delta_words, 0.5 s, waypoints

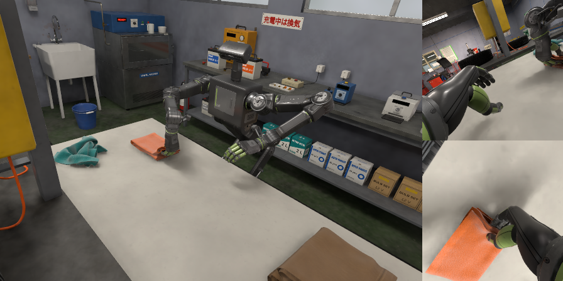R -180 707 1193, -54 67 52, 49 74 -46, 5, tips 15 38 124, 21 59 126, 4 58 125, -13 57 121, -27 58 109. L 141 645 1036, -63 77 -11, 62 58 53, 54, tips 15 -12 124, 21 -81 126, 3 -82 126, -13 -82 122, -28 -84 109. Base. Camera 1549, 4 47 88, 100 -8 0

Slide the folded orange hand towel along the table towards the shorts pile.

R right 4 near 4 open 19t500489501i500508500m501509501r500510500l500510500 L right 0 open 1t500500500i500500500m500500500r500500500l500500500
